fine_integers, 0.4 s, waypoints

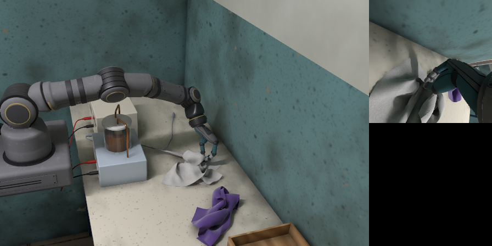R 625 -19 40, -24 -17 -96, 64 -76 -2, 0, tips 12 32 104, 17 44 104, 7 46 105. Base. Camera 178 -1083 836, 28 82 -50, 95 -30 4
62545,-1885,3971,28474,10461,-4343,40,1237,3227,10397,1713,4449,10430,717,4605,10527,0,0,0

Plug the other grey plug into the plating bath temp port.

60619,303,4971,28365,10421,-4177,0,1821,6953,8092,1627,2350,9153,413,3480,9813,39,-3,0
